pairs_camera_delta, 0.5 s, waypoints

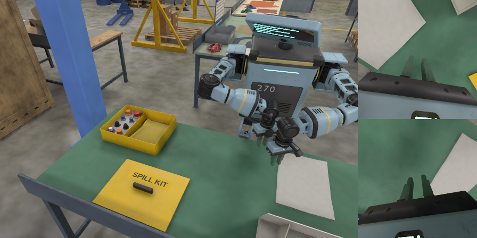R 425 125 1203, 1 80 60, 97 -15 18, 22. L 454 202 1098, 1 80 60, -97 14 -18, 22. Base. Camera 996, -1 -81 -59

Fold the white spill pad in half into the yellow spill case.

R: position x=-1 y=+0 z=+0 rotation rx=+0.0 ry=+0.1 rz=+0.0 | L: position x=+0 y=+0 z=+0 rotation rx=+0.0 ry=+0.1 rz=-0.1 | base forward=-9 left=+47 turn_left=+3.5
